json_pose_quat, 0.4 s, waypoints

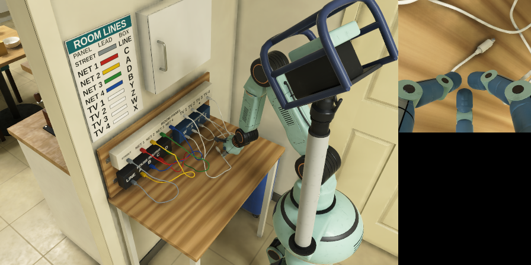R 427 -116 79, 51 -23 -83, -4 -97 24, 9, tips 0 -13 147, 11 6 146, -11 6 147. Base. Camera -186 913 1200, 46 -61 -64, -80 -60 -1
{"arm": {"position": [0.427, -0.116, 0.079], "rotation": [0.124, 0.956, 0.016, 0.264], "gripper": 0.009, "thumb": [0.000, -0.013, 0.147], "index": [0.011, 0.006, 0.146], "middle": [-0.011, 0.006, 0.147]}, "base": [0.000, 0.000, 0.000]}

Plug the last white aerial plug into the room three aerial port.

{"arm": {"position": [0.456, -0.132, 0.059], "rotation": [0.259, 0.885, -0.141, 0.361], "index": [0.011, 0.006, 0.147]}}
